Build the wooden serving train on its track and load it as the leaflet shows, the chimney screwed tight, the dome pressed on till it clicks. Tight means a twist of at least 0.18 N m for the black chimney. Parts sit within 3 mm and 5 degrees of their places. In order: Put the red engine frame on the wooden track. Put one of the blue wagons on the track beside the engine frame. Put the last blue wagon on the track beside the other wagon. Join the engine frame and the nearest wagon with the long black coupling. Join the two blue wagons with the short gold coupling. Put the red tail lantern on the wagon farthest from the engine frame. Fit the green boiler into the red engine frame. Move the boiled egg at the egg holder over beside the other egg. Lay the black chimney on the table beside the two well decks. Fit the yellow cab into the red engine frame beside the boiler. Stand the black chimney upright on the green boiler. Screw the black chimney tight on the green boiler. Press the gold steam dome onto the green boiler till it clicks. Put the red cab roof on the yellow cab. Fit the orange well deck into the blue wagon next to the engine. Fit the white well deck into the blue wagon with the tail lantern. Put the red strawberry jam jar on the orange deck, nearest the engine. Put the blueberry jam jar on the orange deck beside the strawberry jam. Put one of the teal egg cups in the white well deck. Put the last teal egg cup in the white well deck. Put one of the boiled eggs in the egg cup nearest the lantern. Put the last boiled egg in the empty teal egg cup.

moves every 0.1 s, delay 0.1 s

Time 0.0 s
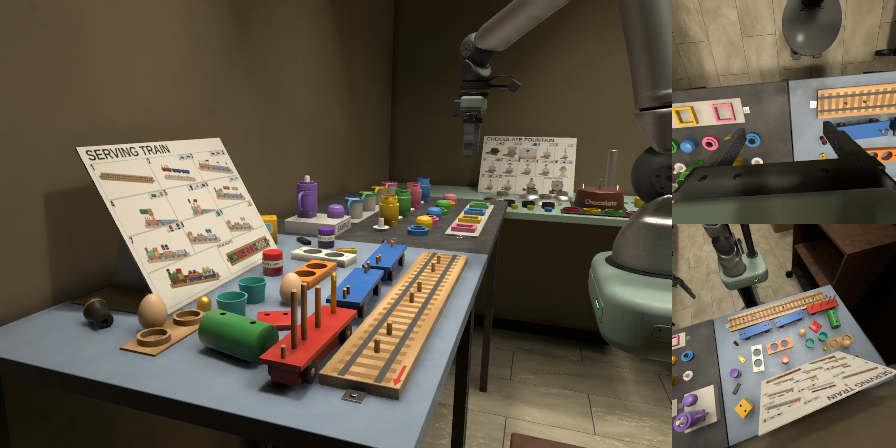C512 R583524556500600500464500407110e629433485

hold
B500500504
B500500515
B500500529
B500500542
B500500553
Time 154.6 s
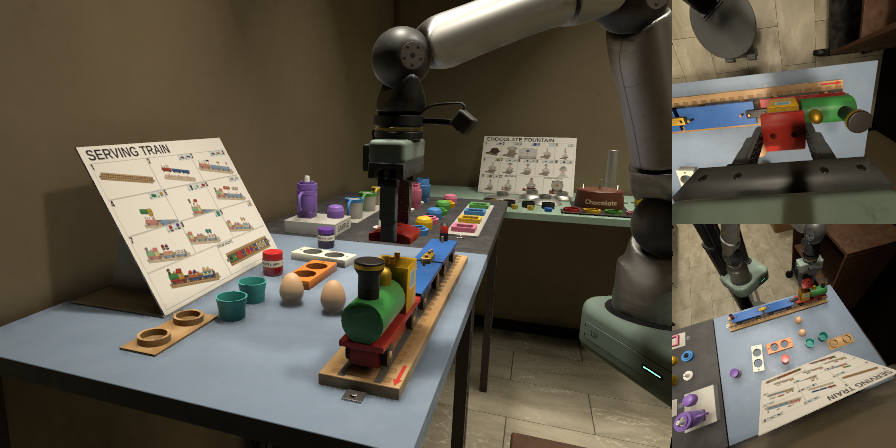C512 R524545423500600500463500407057e608460447

R500506500
hold
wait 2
R500501500
R500503500
R500504500
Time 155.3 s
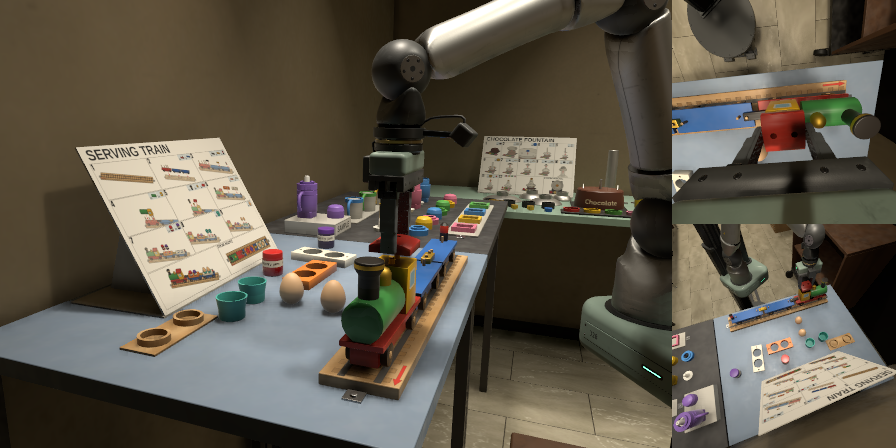C512 R524547423500600500463500407057e607460447

R500505500
R500505501
R500505500
R500505500
R500505500
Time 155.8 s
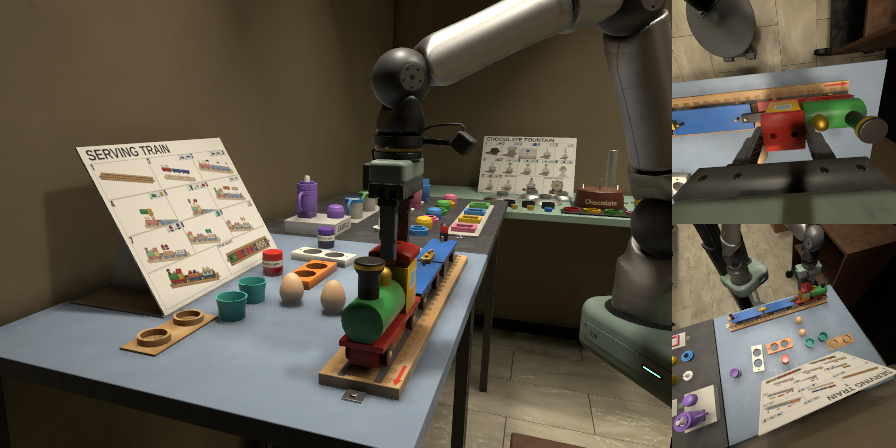C512 R524550423500600500463500407057e607461447

R500503500
hold
hold
R500501500500500501510
R499500500500500501509
hold
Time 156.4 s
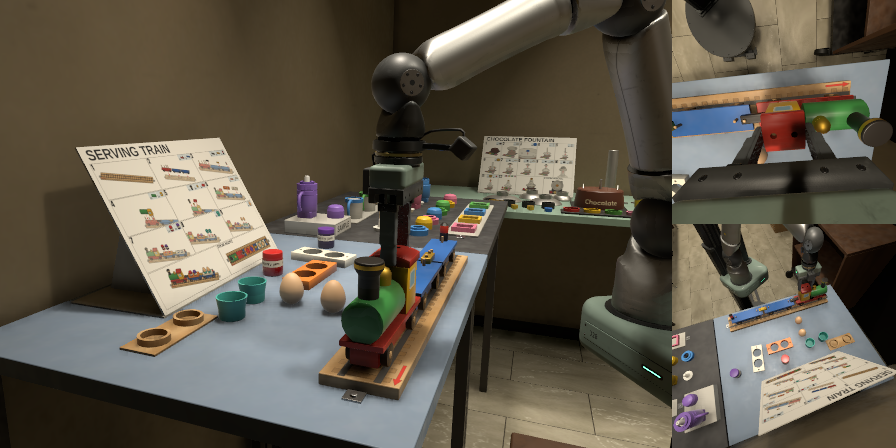C512 R524551423499600500463500407066e607461446

R500500500
hold
hold
R500487501
R498476504500498500505
R492477519500489500500
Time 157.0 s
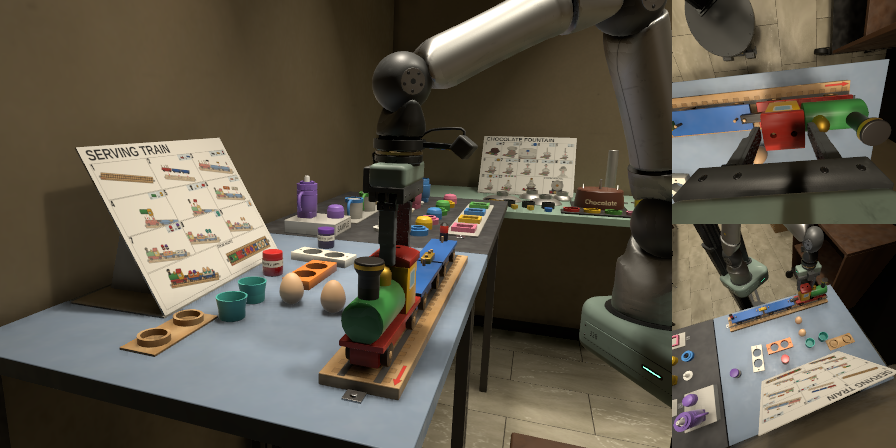C512 R524547424499600500463500407066e608460448

R484486535500478499500
R479499547500472499500
R478511551500469500500
R477517553500468500500e480509513
R477516553500468500500
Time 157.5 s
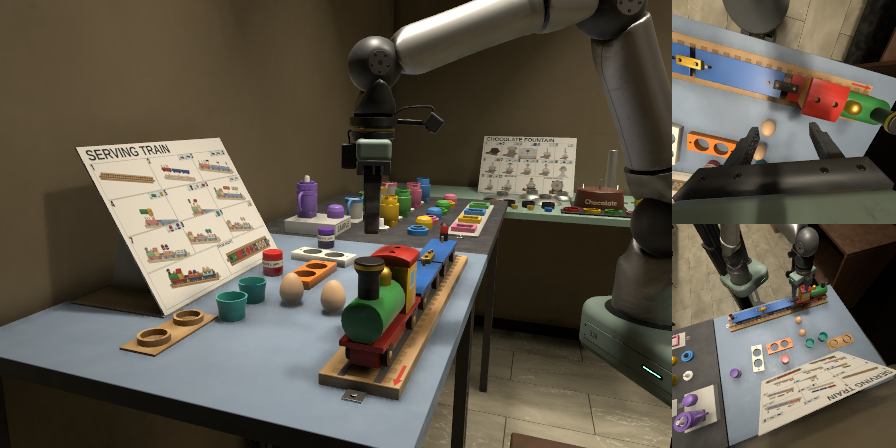C512 R514545446499600500509500400071e600462455

R476517552501467500500
R476517553501467500500
R477517553500467500500
R477517553500468500500
R477517553500468501500
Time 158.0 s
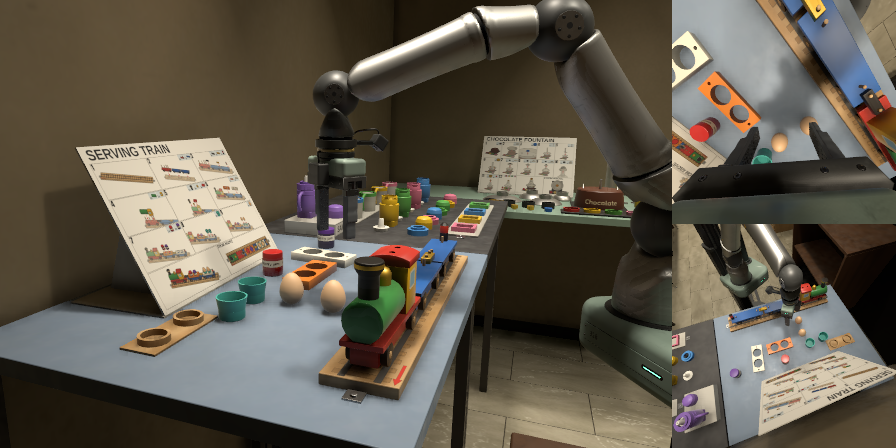C512 R501554475500600500566500425071e586471468

R478519551500469501500
R483525540500476501500
R488532526500483500500
R494529513501491500500
R498522504
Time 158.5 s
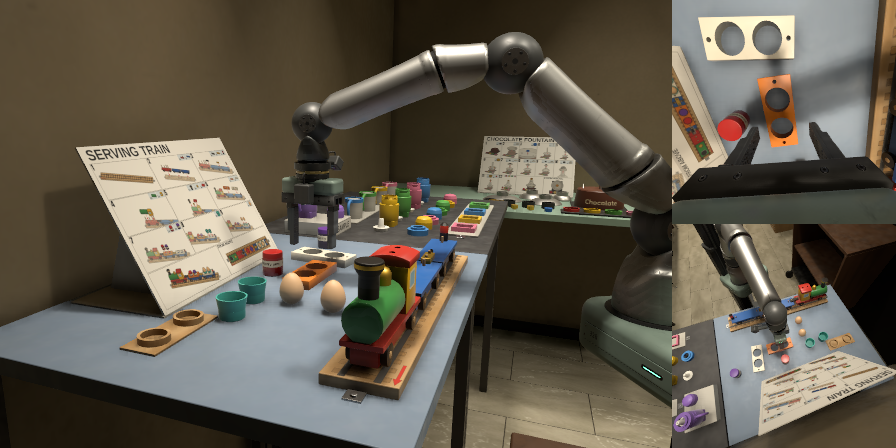C512 R492568497501600500592499462071e575483479

R500513500
R500506500
hold
hold
hold
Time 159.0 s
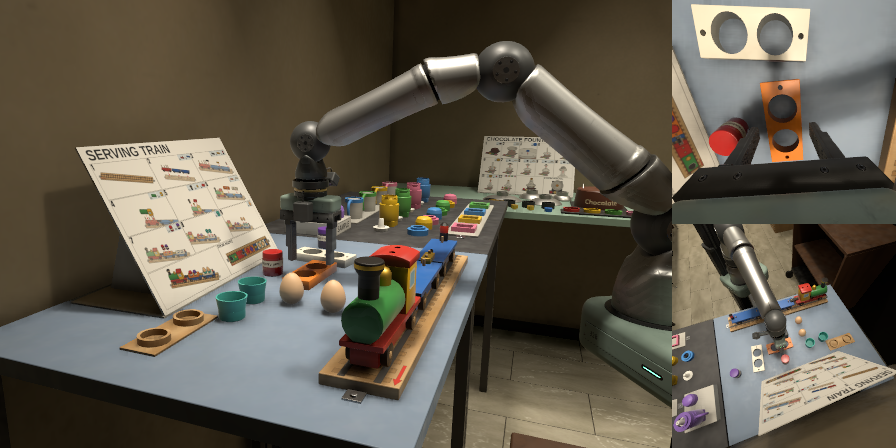C512 R492573497500600500593500462071e575483479

R500508499
R500516499
R500518499
R500515500
R500508500
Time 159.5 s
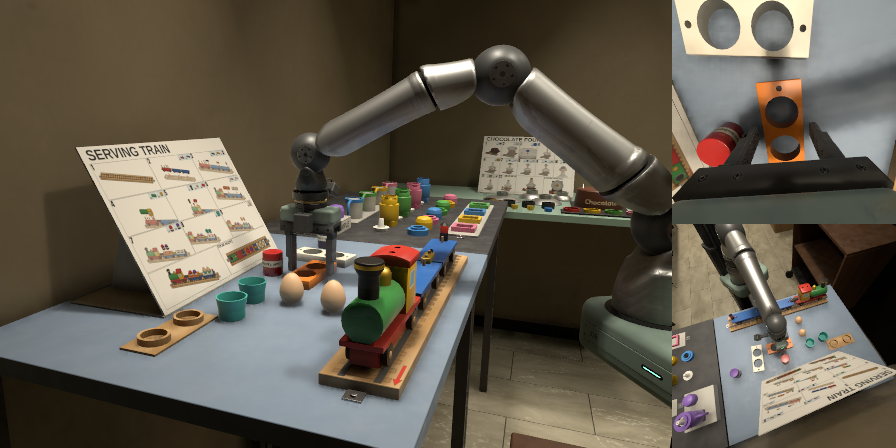C512 R492580497500600500593500462071e573486479

hold
R500500500
R500500500499500500475
hold
hold
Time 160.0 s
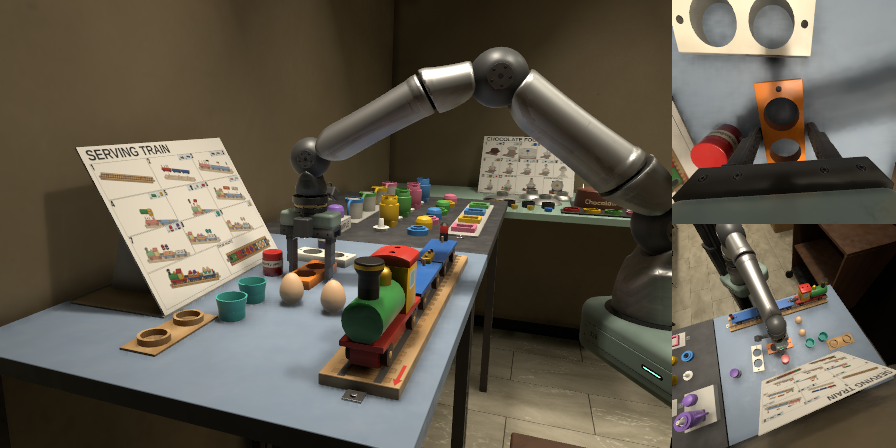C512 R492581497500600500593500462055e573486480

hold
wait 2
R501489500
R503478498
R512469491
R522467482500499500500
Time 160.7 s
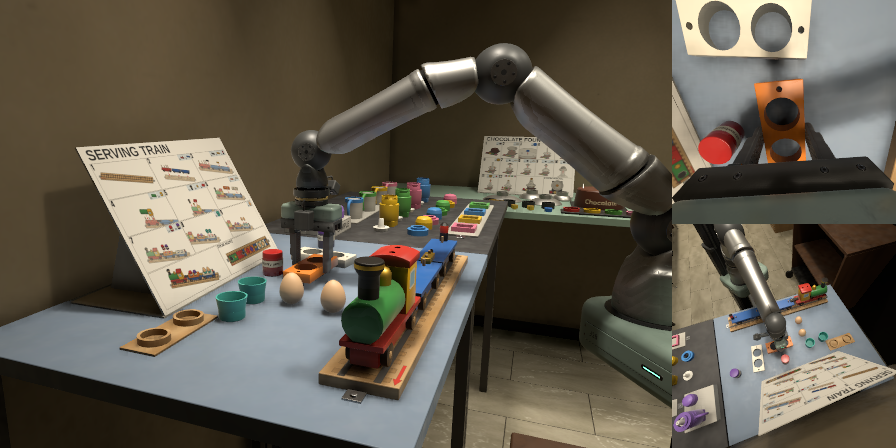C512 R493574496500600500592500462055e577481478

R532470474
R538478469
R541481467
R542481467500499499500
R541481467
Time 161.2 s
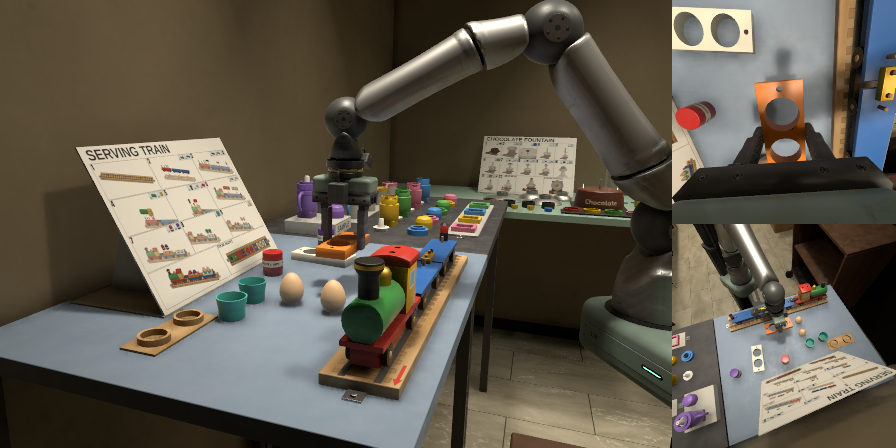C512 R512560481499600500593501463055e597464470

R541481467500499499500
R541482467
R539486468
R531502475500499499500
R521518484
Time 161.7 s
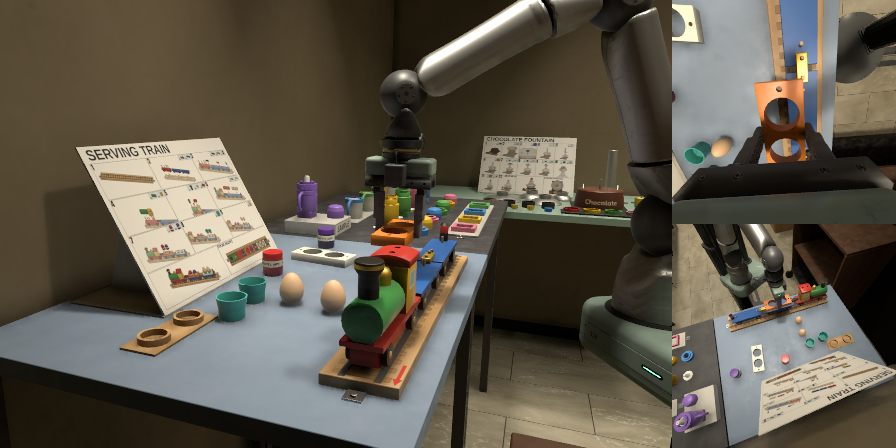C512 R534552463499600500593501464055e617455465

R509522492500500500500
R503518498
R500512500
R500505500
hold
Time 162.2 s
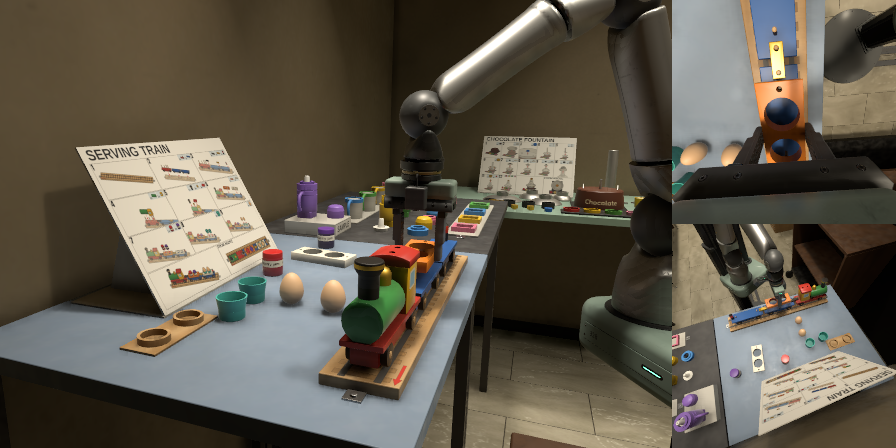C512 R538561460500600500594500465055e616455465

hold
hold
R499500500
R499502500
R499504500499501500500
R500505500
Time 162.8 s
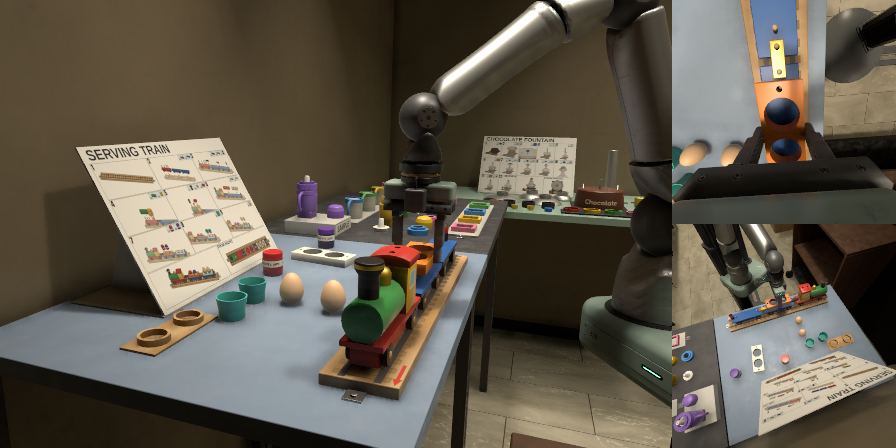C512 R538562460500600500593500464055e615455465

R500505500
R500504500
R500504500
R500505500
R500505500
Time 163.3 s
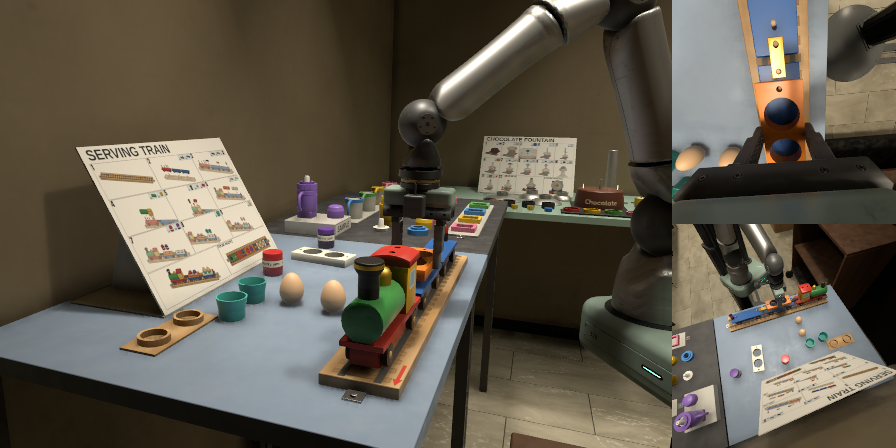C512 R538565460500600499593500464055e614456465

R500505500
R500504500
R500504500
R500504500
R500503500
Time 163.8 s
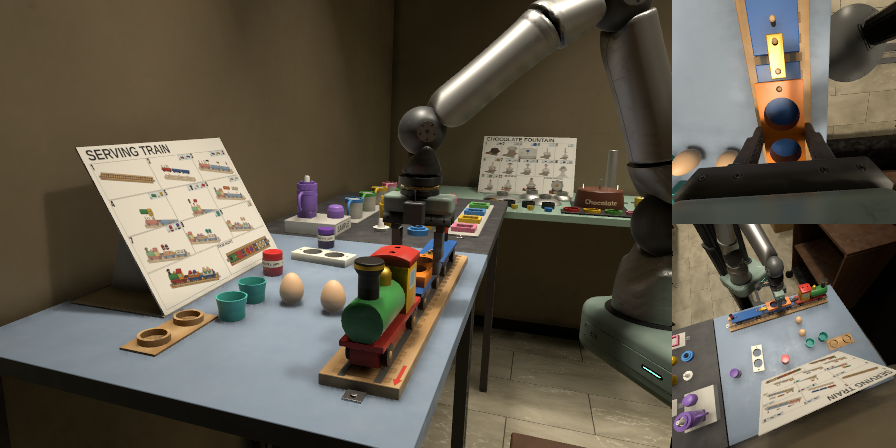C512 R538567460500600499593500464055e612456465

hold
hold
R500501500500500500510
R500500500500500500508
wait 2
R500500500
hold
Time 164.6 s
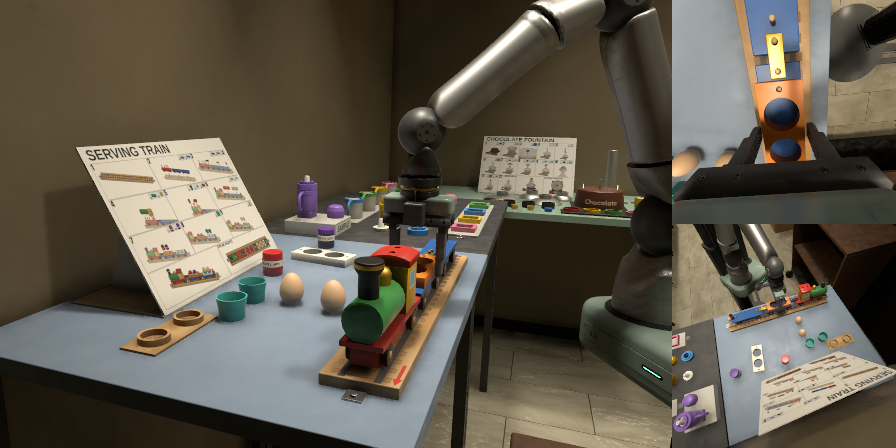C512 R538567460500600499593500464063e612456465

hold
R500488500
R499476502500502500508
R493471513500509500500
R485474526500518500500
R479486536500525500500
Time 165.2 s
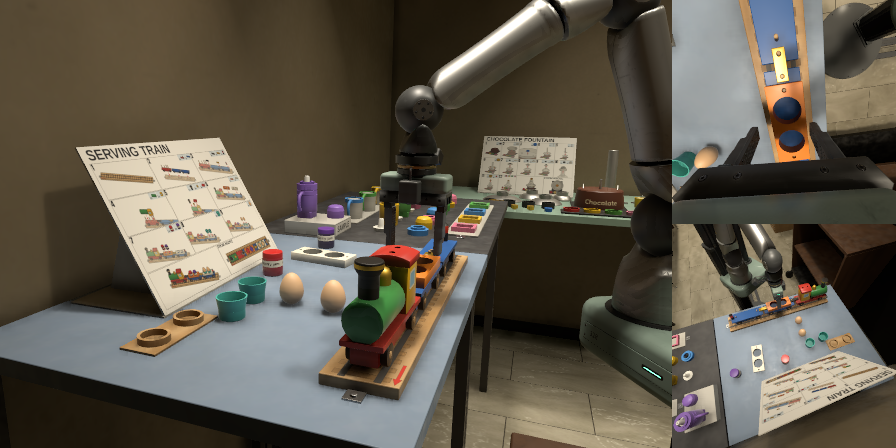C512 R535556466499600499587500451071e615455466

R476499541500529500500
R474505543500531499500
R474505543501531500500
R474505543501530500500
R475505543500530500500
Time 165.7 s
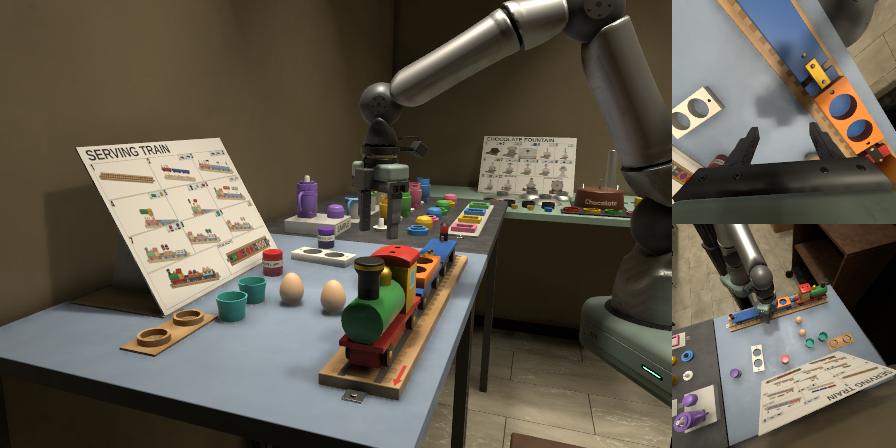C512 R521557489500600500546500411071e601461471

R475505544500531500500
R474505544500531500500
R474505543501531500500
R475506543501530501500
R475506542500530501500
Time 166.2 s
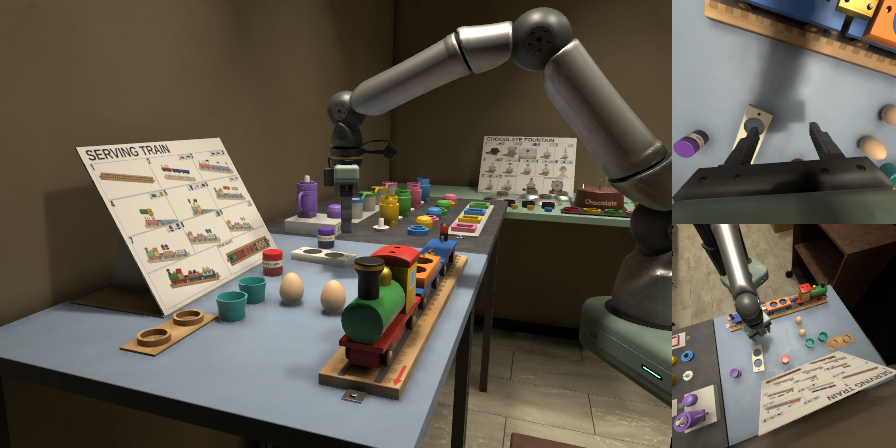C512 R506559513500600500488500401071e585473478

R476508542500529500500
R480518533501523500500
R486527523501516501500
R493527511500508501500
R498521504
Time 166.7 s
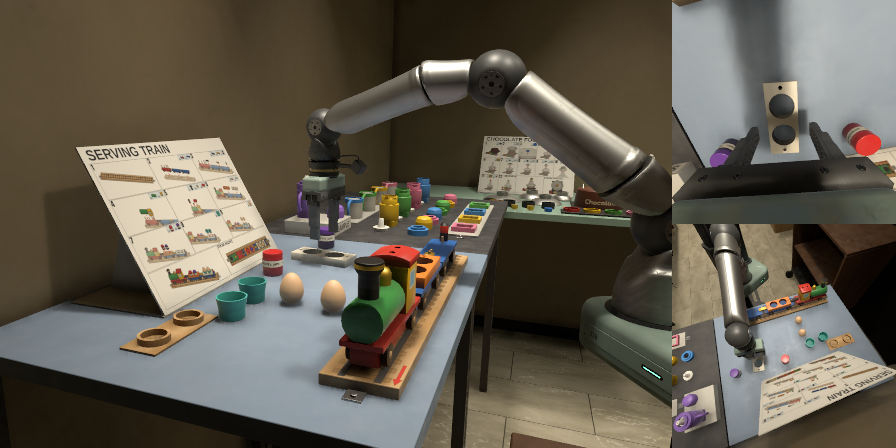C512 R497570529500600500452500412071e573488486

R500512500
R500505500500500500500
hold
hold
hold
R500509499
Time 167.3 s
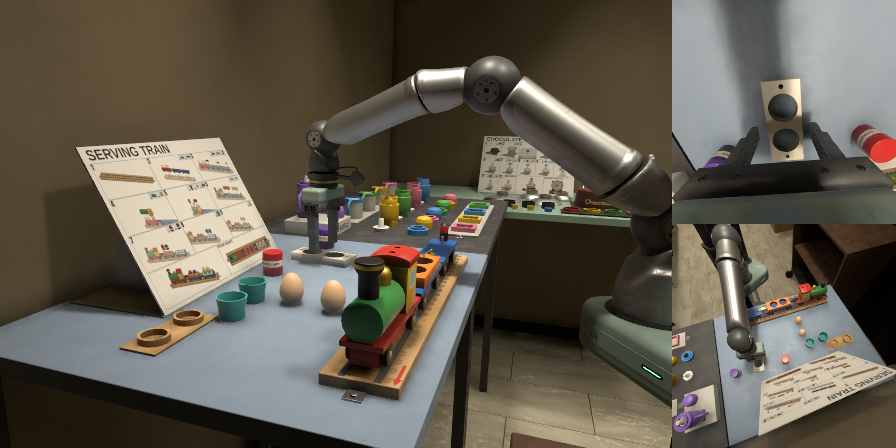C512 R497573529500600500451500413071e572489486

R500517499
R500518499
R500514499
R500508500
hold
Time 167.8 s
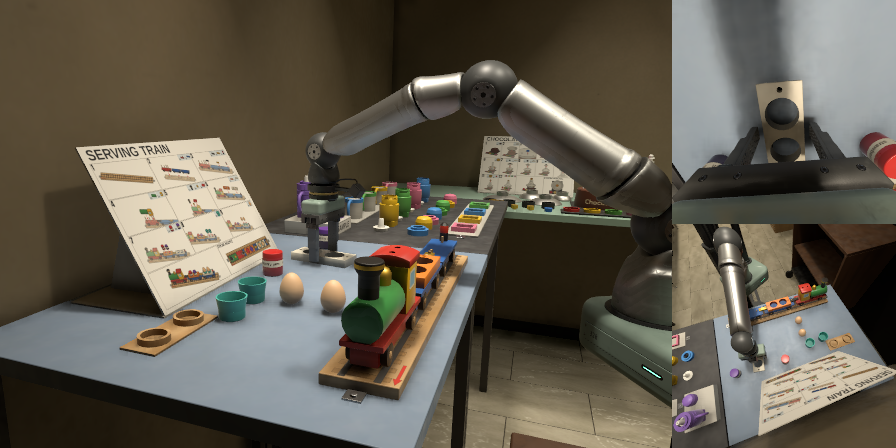C512 R497581529500600500451500413071e570491486

hold
R500500500500500500475
hold
hold
hold
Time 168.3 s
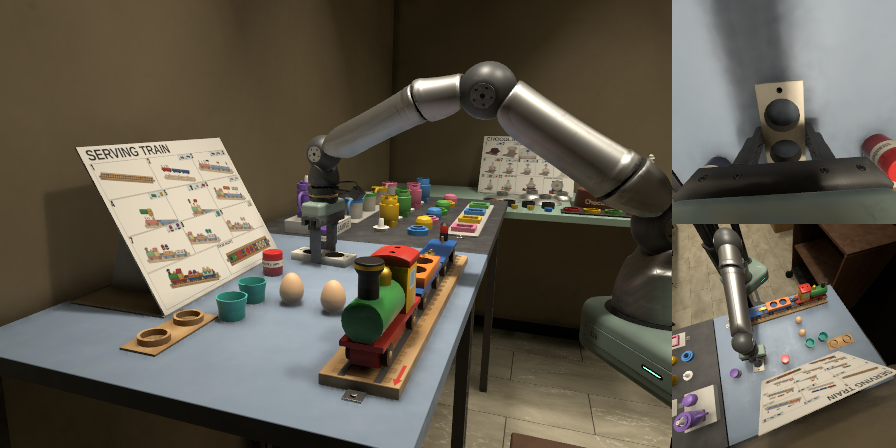C512 R497581529500600500451500413055e570491486

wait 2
R501487499500501500500e502495494
R505473497500504500500
R519466492501513500500
R533467487500523500500
R542472482500530500500
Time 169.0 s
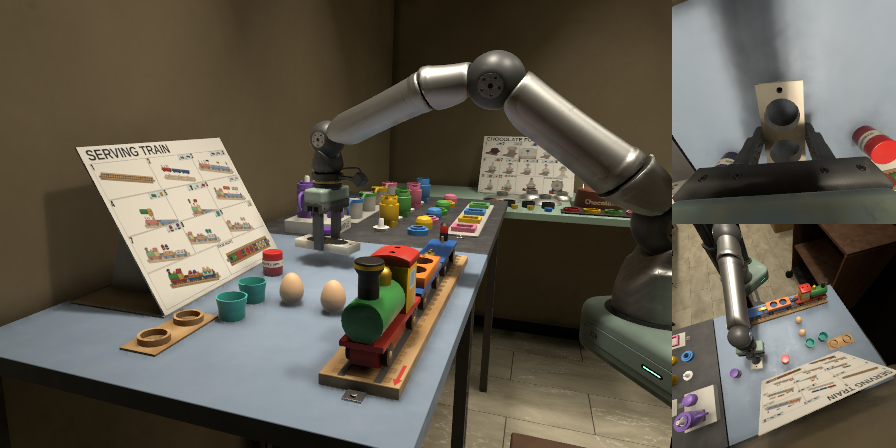C512 R503570526500600500439500421055e578480480

R546479481500533500500
R548482479500533499500
R548483480500533499500
R548483480500534499500
R548482480500534499500
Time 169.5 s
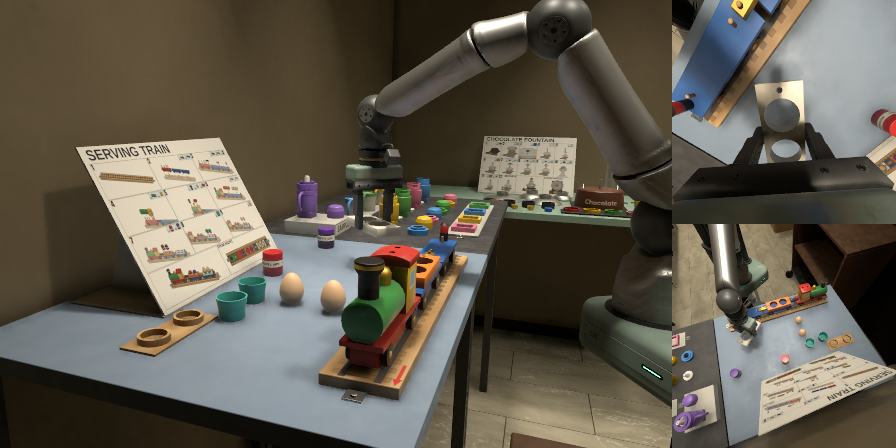C512 R528558516500600501404500471055e600462468

R548482480500534499500
R546486480500533499500
R540500483500528500500
R531514488500522500500
R517521494500512499500
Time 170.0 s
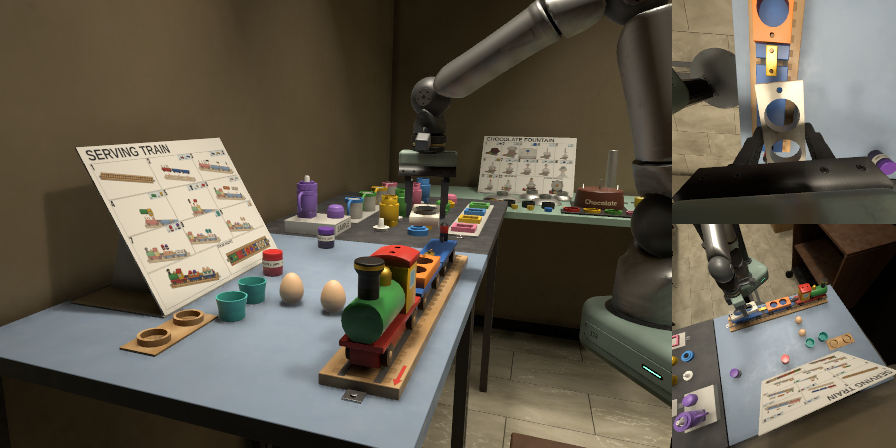C512 R553554506500600500404499529055e623453465

R505521497500504499500
R500514499
R500505500
hold
R500500500
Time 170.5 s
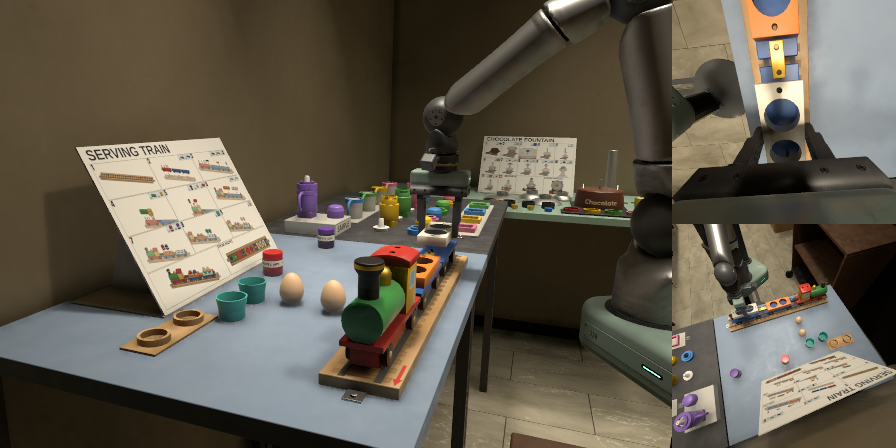C512 R555561504501600501407500536055e620454465

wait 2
R500501500
R500503501499500501500
R499505501
R499505500
R500506499
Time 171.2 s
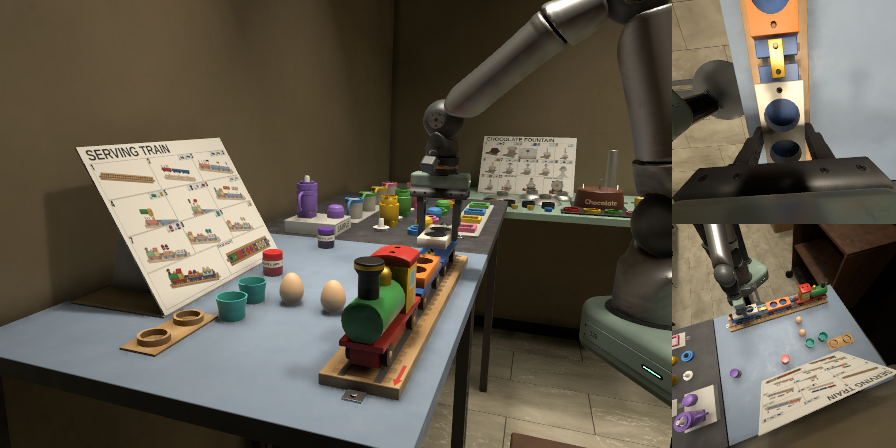C512 R555563505500600500407500536055e619454465

R500506500
R500505500
R500505500
R500505501
R500506501
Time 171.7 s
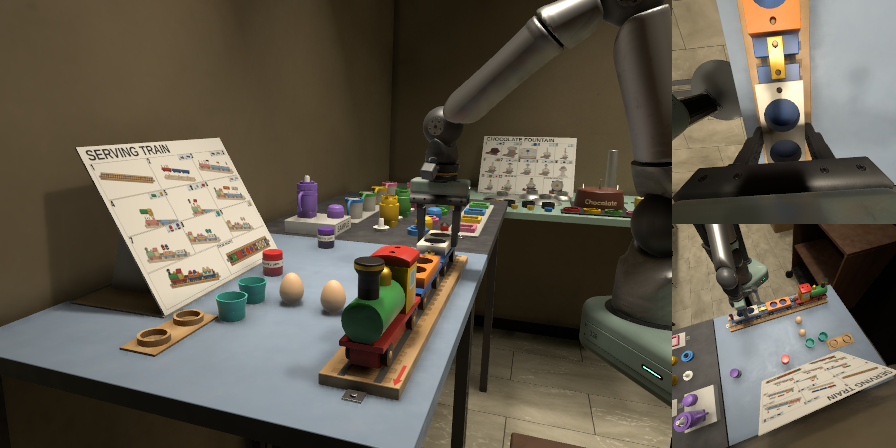C512 R555566505500600500407500536055e617455464

R500504500
hold
hold
R500501500499500500510
R500501500499500500508
R500501500500500500500
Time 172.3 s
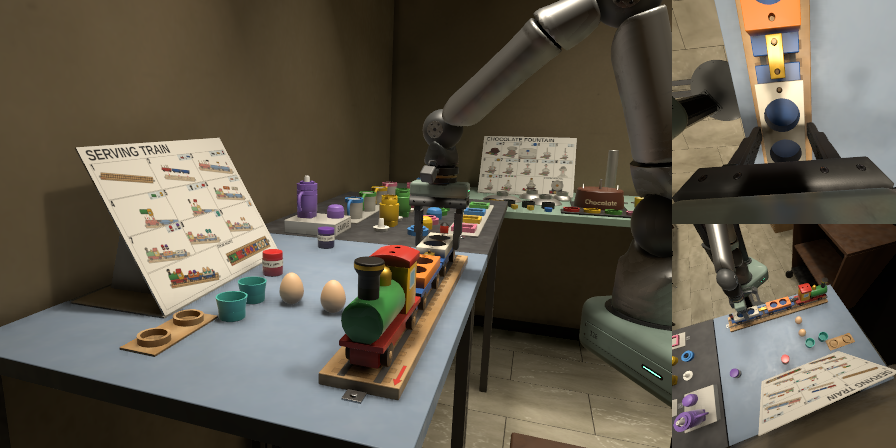C512 R555567505500600499407500536063e616455465

hold
hold
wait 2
R500487500
R497474499500500500494
R483469500
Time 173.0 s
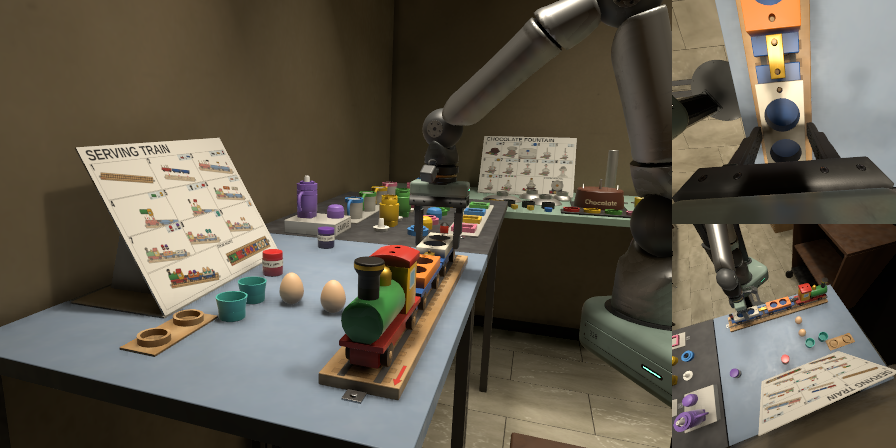C512 R555563505500600499407500536063e620454465

R465471500500501500500
R451483500500502499500
R443495500500503500500
R439501499500503500500
R439500500500502500500
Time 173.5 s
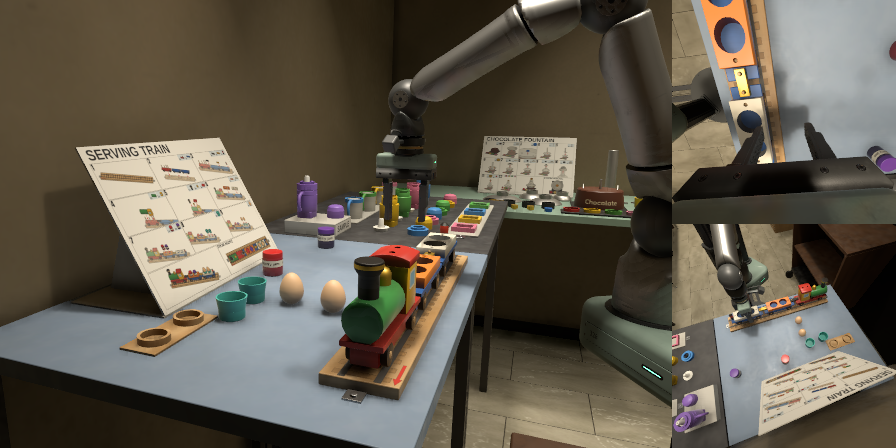C512 R531553504500600499408500539057e600462462

R439501500500502500500
R439502500500503501500
R439501500500503501500
R440501500501502501500
R445501500501502501500
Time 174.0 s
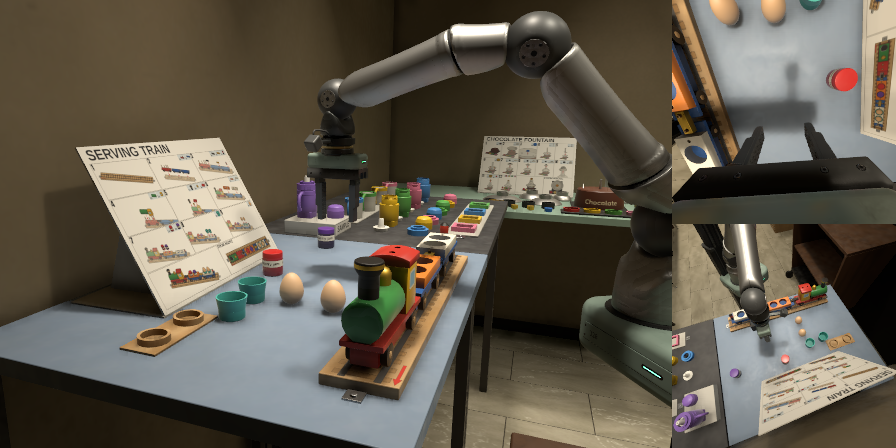C512 R498553504501600500410501543057e575482465

R450501500500502501500
R456507501500502501500
R463519500
R474526501500501500500
R487525501
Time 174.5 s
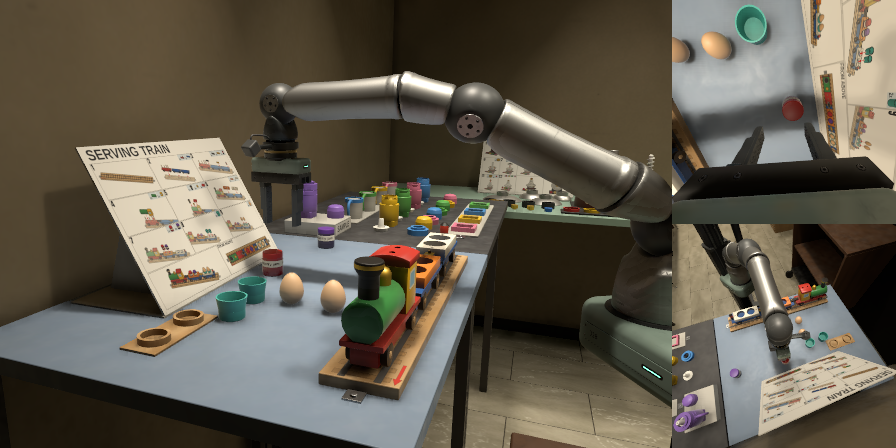C512 R474559503501600500411500546057e558509476

R496519500
R500509500500500501500
R500503501
hold
hold
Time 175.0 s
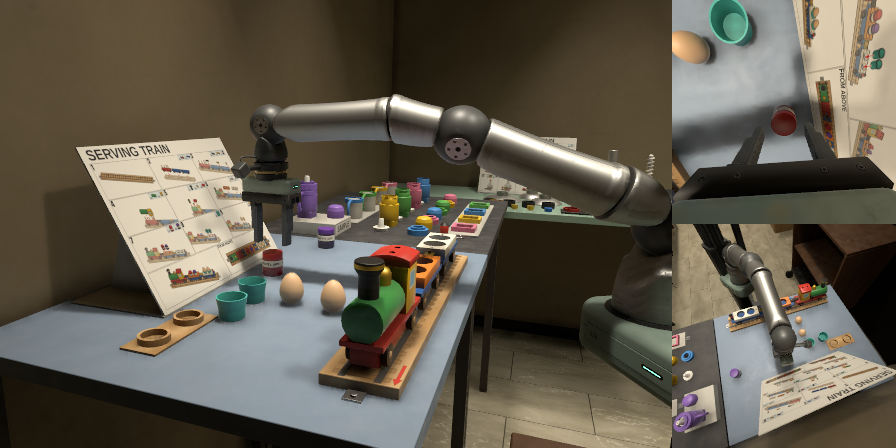C512 R472566504500600500411500546057e558510476

hold
R500512500
R500523499
R500525499
R500519500
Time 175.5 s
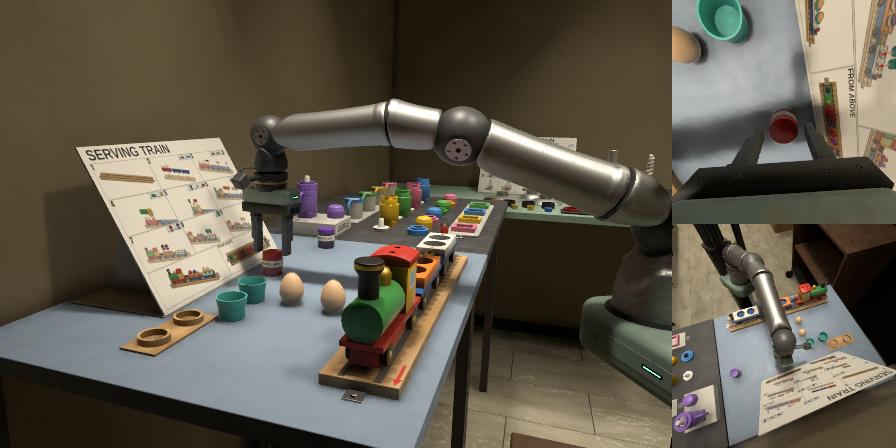C512 R472573503500600500411500547057e557511474

R500511500
hold
hold
R500500501500500500479
hold
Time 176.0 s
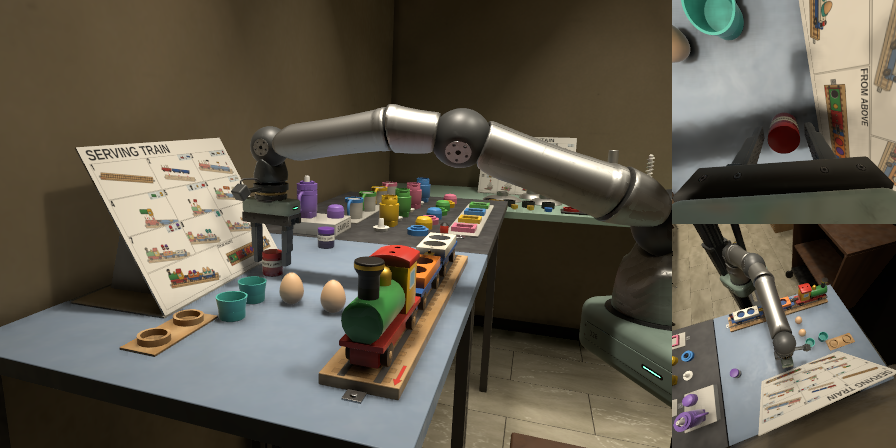C512 R472576503500600500411500546053e557511474

hold
hold
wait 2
R501488499
R504475497
R516468488
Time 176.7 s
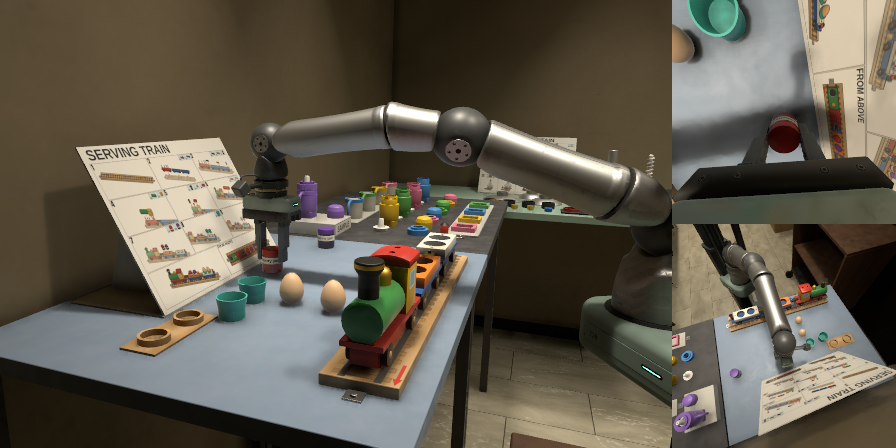C512 R472571503500600500411500546040e558509473

R529468477
R538472468e533445461
R543480466
R546484464
R547484464
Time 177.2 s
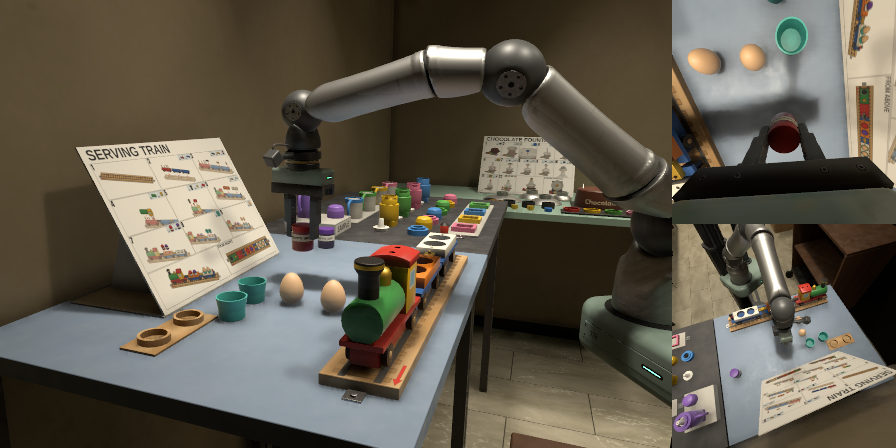C512 R493558487499600500411500546040e576481455

R546484464
R546484464500501500500
R546484464
R546484464
R545484464
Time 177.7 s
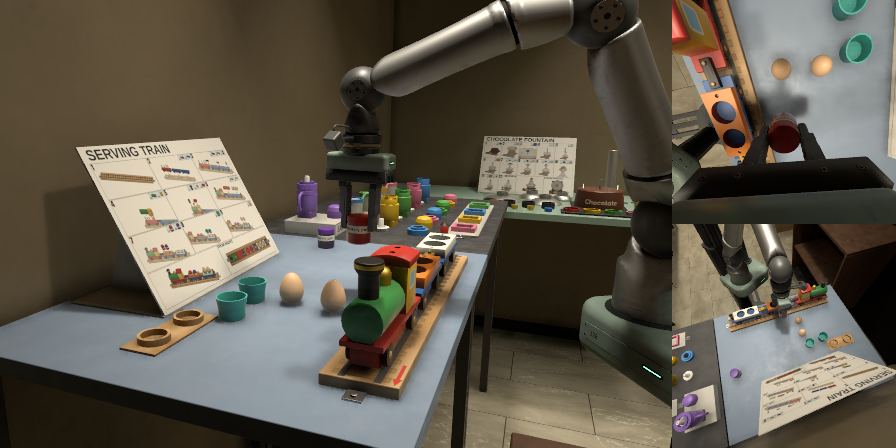C512 R519549467499600500412499547040e603462448

R544487465
R536502472
R525517479
R512523488
R504520496
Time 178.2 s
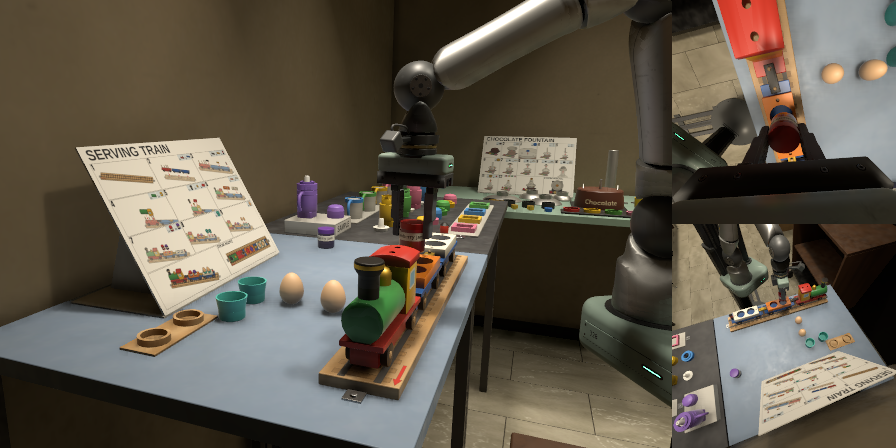C512 R536552454499600500412499547040e618456449

R500512500
R500504500
R500501500
hold
hold
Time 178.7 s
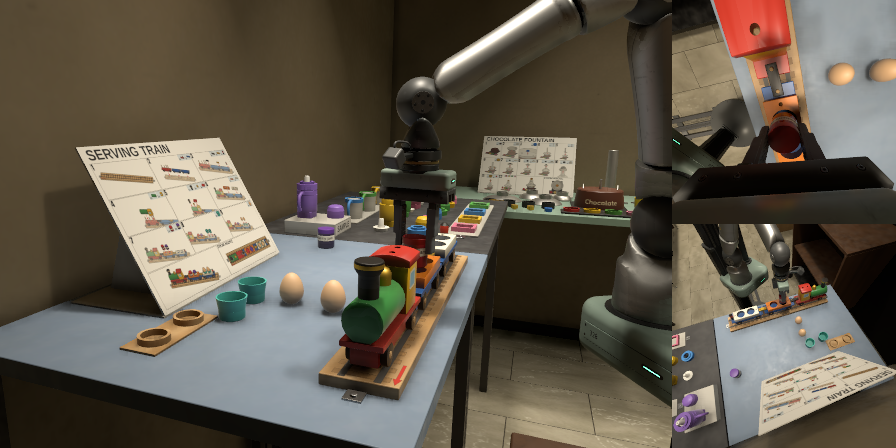C512 R536556454499600500412500547040e617456449

hold
R500501500
R499503501500499500500
R499504501
R499504500
R500504500
R500505500
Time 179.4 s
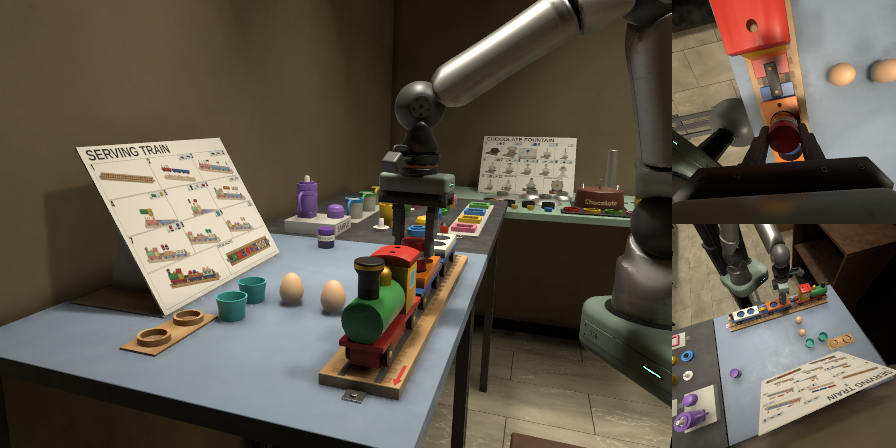C512 R536558454500600500411500546040e616457448

R500505500
R500505500
R501505500
R500505500
R500505500
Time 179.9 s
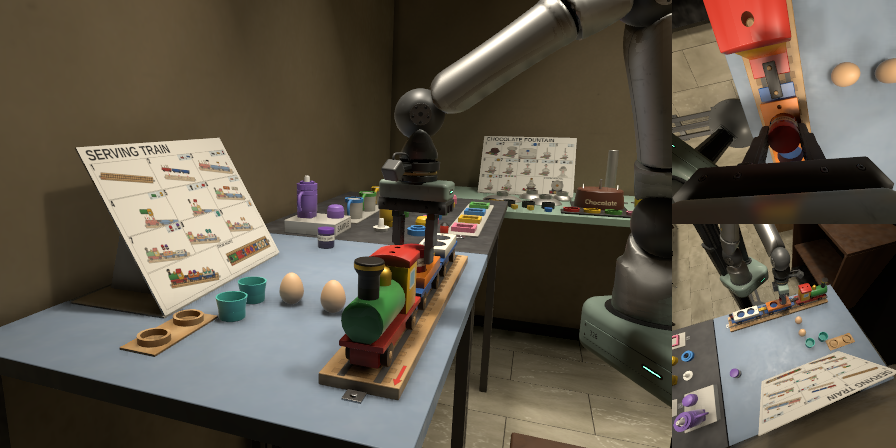C512 R536561454500600500411500546040e614457447

R500505500
R500503500
R500500500
hold
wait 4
R500500500500500500510
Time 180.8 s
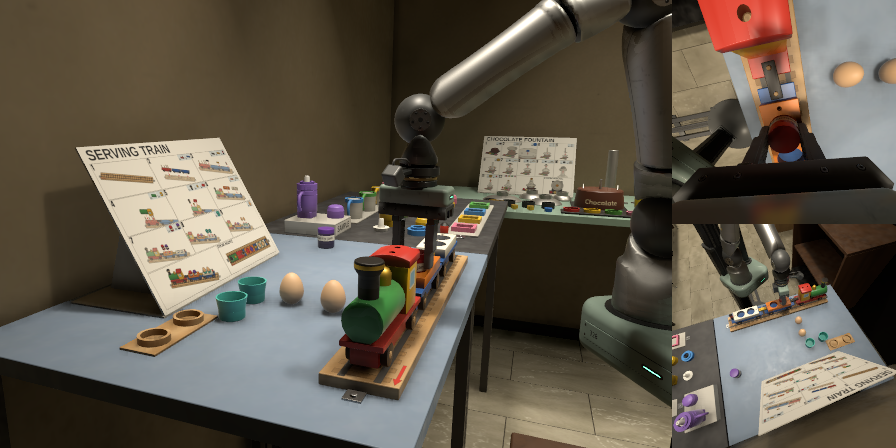C512 R536562454500600500411500546040e614458447

hold
hold
hold
R500486500
R499472503
R495465515
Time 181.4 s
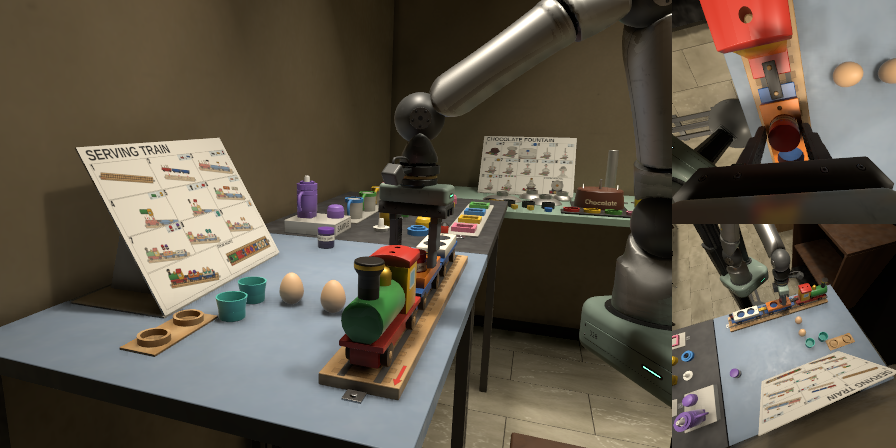C512 R536558454499600500411499546050e616456449

R489467529500501499507
R484481545
R481497554500501500500
R479505559
R479505560501502500500
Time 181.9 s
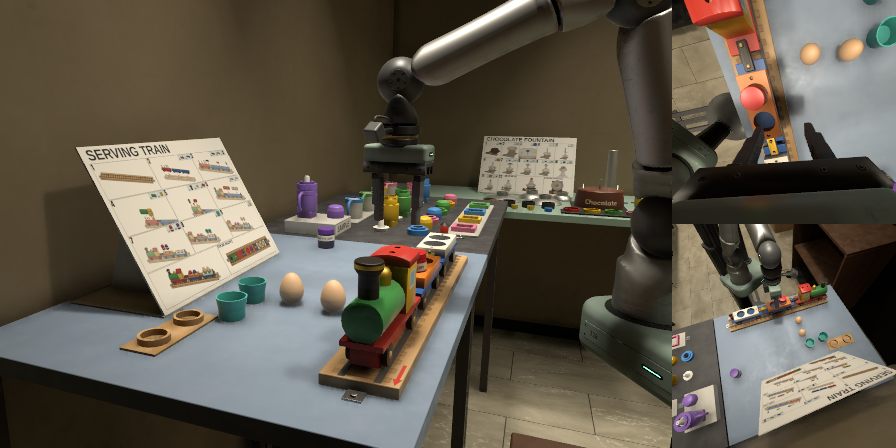C512 R528548476500600500412500548057e608459453

R479505559
R479504559500502500500
R480504560
R480505560500501501500
R479505559500502501500
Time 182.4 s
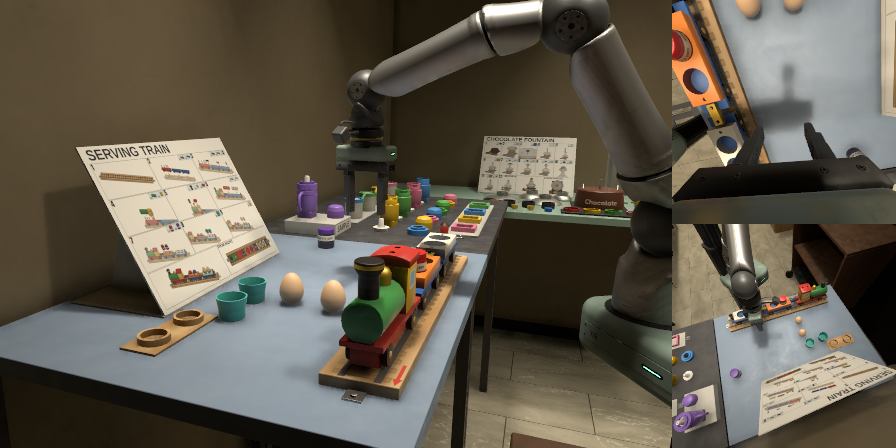C512 R516550509501600500414501550057e588470464

R479504558
R479504559501501500500
R479504559501501501500
R479505559500502501500
R480507558
